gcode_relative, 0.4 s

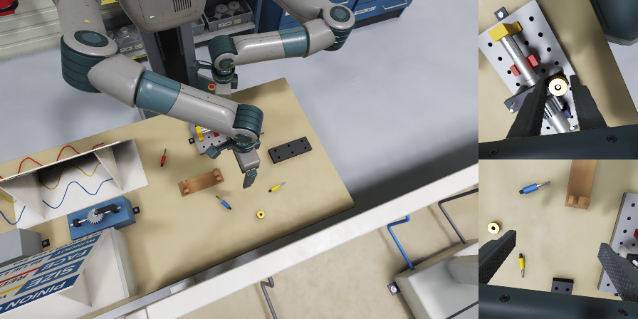R 698 11 148, -1 0 -100, -100 3 1, 122. L 458 56 100, 0 -1 -100, -93 38 -1, 35. Camera 960 -148 942, -32 20 -93, 40 92 6

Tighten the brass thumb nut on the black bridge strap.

T2 G91 G1 X0.6 Y-0.4 Z0.4 A0.4 B0.2 C-0.2 S0.0
